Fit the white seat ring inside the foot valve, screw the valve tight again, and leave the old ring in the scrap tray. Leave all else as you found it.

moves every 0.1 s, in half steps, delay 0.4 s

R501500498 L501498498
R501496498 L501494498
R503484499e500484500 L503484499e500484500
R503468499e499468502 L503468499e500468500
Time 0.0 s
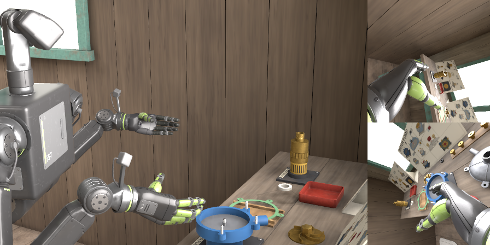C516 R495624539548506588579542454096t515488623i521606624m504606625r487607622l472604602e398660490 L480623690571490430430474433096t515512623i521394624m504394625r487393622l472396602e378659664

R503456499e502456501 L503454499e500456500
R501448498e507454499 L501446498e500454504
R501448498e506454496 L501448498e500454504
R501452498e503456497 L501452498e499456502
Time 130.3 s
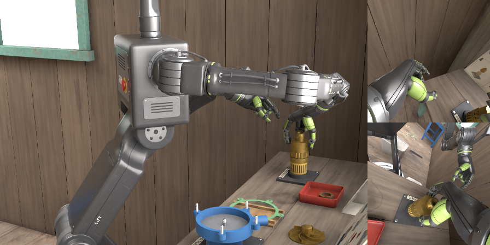C516 R589632649500600500425500566062t515509624i523585625m506585625r490541566l479539560e571569573 L576624698558569457440501420032t515486624i515420625m506456574r490460566l478461560e479627740

R498498499500504500500t499500500i500499500m500499500
R499498497500510500500t500513498i499494499m500495498r500500499l500500499
R501498498500522500500t502528494i499488498m499489496r500500497l500500497
R501498498500550500500t504536490i498483497m499483495l501500497e488490456
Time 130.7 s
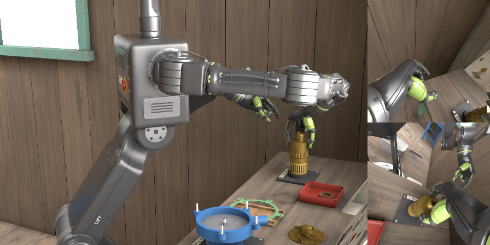C516 R589632649500600500425500566050t515514625i524579626m506580626r490541566l479539560e571569574 L576624698558569457440501420032t515486624i515420625m506456574r490460566l478461560e479627740

R501498498502576501500i498482496r500500497
R498496499502588501500t503536490i498479496m500480495r500500497l501501497e479472435
R500496500502590501500
R500496500502576501500r500500497e488450471
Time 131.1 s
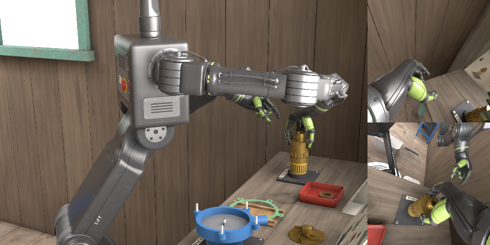C516 R589632649500600500434500575049t515515624i524579626m506579625r490541564l479539558e570569572 L576624698558569457440501420032t515486624i515420625m506456574r490460566l478461560e479627740

R498496499502562501500r500500497l500500498 Le504504500
R498498499502556501500e496446500
R498498499502554501500e497458503
R496498498499552502500r500501498l500501498e499490502
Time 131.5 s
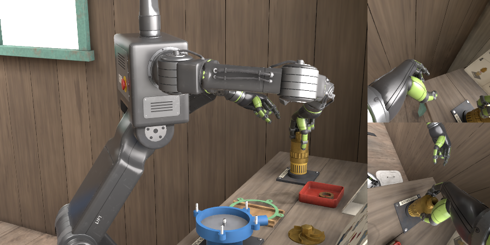C516 R589632649500600500491500600048t515516625i525578626m507579625r490540561l479540555e567564559 L576624698558569457440501420032t515486624i515420625m506456574r490460566l478461560e479626740

R496498498499552502500e498526488
R496498498501554503500e499550491
R496500498501568503500t505536489i496480496r499501499l500501499e503566497
R499498497500580500500
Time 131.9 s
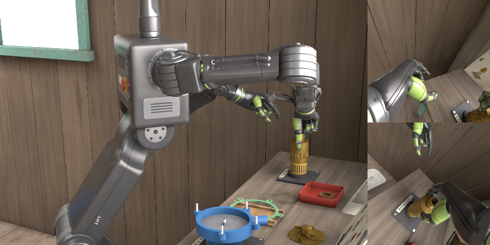C516 R589632649500600500532500595048t515516625i525578626m507579626r490540558l479540553e565553558 L576624698558569457440501420032t515486624i515420625m506456574r490460566l478461560e479627740

R499498497501560498500
hold
hold
hold
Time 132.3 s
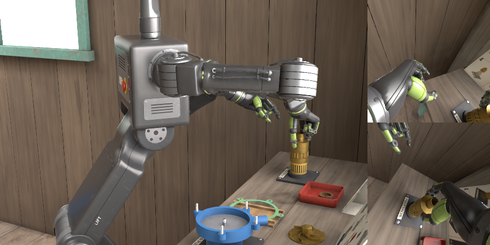C516 R590632649499600500570500571048t515516624i524578626m507579626r490542556l478541551e565562557 L576624698558569457440501420032t515486624i515420625m506456574r490460566l478461560e479627740

R501498498500516500500
R503498499499534502500
R501498498499546502500
R501500498500550500500
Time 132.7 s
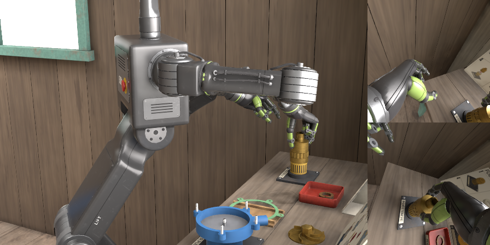C516 R590632649501600500582499557048t517516624i524579626m506579626r490542556l478541551e566565559 L576624698558569457440501420032t515486624i515420625m506456574r490460566l478461560e479627740

R501500498500538500500
R501498498500524500500
R499500497500520500500
R499500497500522500500t501537489m500483494r500501499
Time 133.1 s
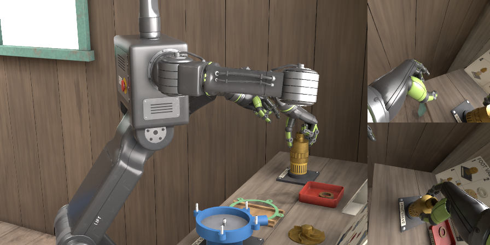C516 R590632649500600500594500535048t517515625i524578626m506578626r490542556l478541551e568567563 L576624698558569457440501420032t515486624i515420625m506456574r490460566l478461560e479627740

R501500498500522500500e505500524
R501500498499524502500
R500500496499524502500
R500500496500524500500
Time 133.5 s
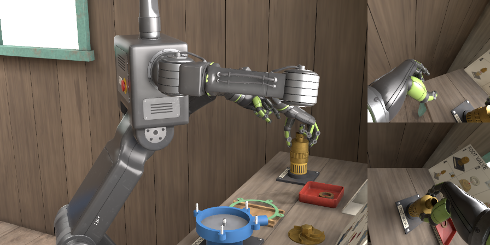C516 R590632649500600501599499515048t517515624i524578626m506578625r490542556l478541551e570569568 L576624698558569457440501420032t515486624i515420625m506456574r490460566l478461560e479627740

R500500496500524500500
R500500496500524500500
R500500496499524502500
R500500496499524502500
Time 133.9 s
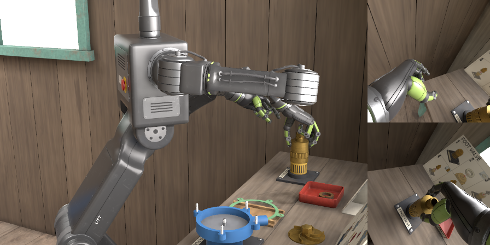C516 R590632649500600500600500498048t514515624i524577626m507578625r490543556l478541551e571569573 L576624698558569457440501420032t515486624i515420625m506456574r490460566l478461560e479627740

R500500494500526500500t508537490m499482495
R500500494500526500500e503500519
R500500494499526502500
R500500494499524502500t510538489i497482496
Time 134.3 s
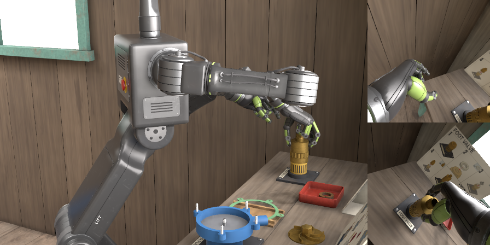C516 R590632650500600501598500481048t512515624i524577626m507578625r490543556l478541551e571571577 L576624698558569457440501420032t515486624i515420625m506456574r490460566l478461560e479627740

R500500494499518502500
R500500496500512500500
R499500493500512500500
R499500493499512502500t513538489
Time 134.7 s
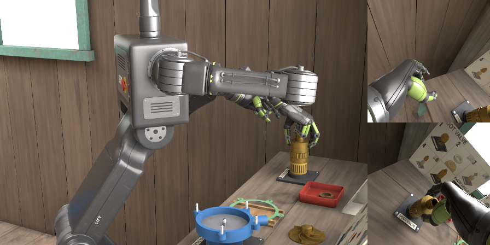C516 R590632650500600501594500465048t512515624i524577626m507578625r490543556l478541551e572571582 L576624698558569457440501420032t515486624i515420625m506456574r490460566l478461560e479627740

R499500493499512502500
R499500493499512502500
R499500493499512502500t516538489m498481495
R499498497500500500500
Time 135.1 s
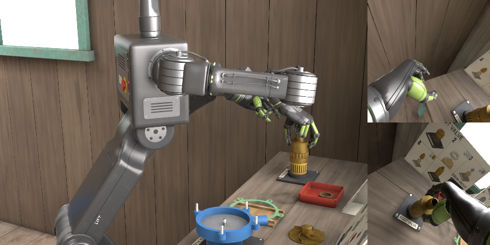C516 R590632650501600501590500457048t510515624i525576626m508579625r490543556l478541551e572572584 L576624698558569457440501420032t515486624i515420625m506456574r490460566l478461560e479627740

Rt518538489
hold
Rt518539488i496482495
hold
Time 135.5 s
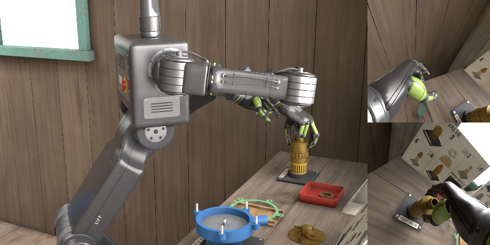C516 R590632650500600500588500453048t509515624i525576626m508579625r490543556l478541551e572573585 L576624698558569457440501420032t515486624i515420625m506456574r490460566l478461560e479627740

Rt514531493i497485497m498485496
Rt506512499i498494500m499494499
Rt500499500i500501500m500501500
Rt500497500i500503500m501503500
Rt501496500i500505500m501505500
Rt503486499i499515500m500515500r500498503l500499501
Rt505480499i499518500m499517500r500498506l500498505
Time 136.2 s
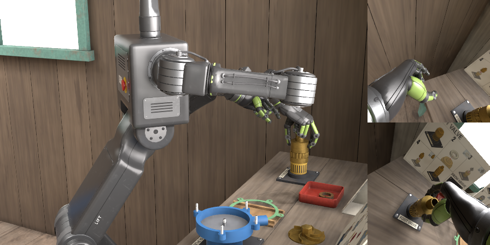C516 R590632650500600500590500456048t510514624i525577625m507579625r490543556l478541550e572572585 L576624698558569457440501420032t515486624i515420625m506456574r490460566l478461560e479627740

Rt504487500m499511500r500499504l500499504
Rt502496500r500501505l501499506
Rt501502501i499501500r500500505
Rr500499505l501499504
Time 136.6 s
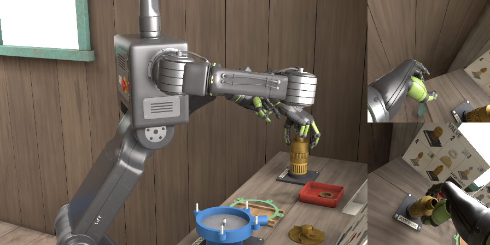C516 R590632649500600500589500454062t511508624i525584626m508586626r490542556l478541551e572573585 L576624698558569457440501420032t515486624i515420625m506456574r490460566l478461560e479627740

Rl500500502
R498496499
R498488499t500501500
R496480498e503478499
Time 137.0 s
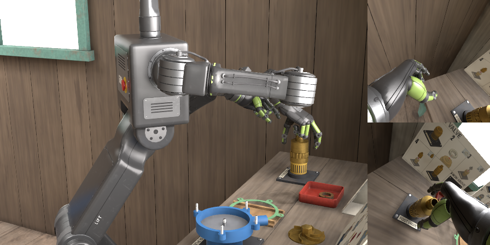C516 R590632650500600500589500454087t514495624i524597626m507597626r490541563l479539557e572573585 L576624698558569457440501420032t515486624i515420625m506456574r490460566l478461560e479627740

R497476497e503466497
R499472497e503466499
R500460496504502500500e501472487
R499448491510504502500e499464476 Le499498502
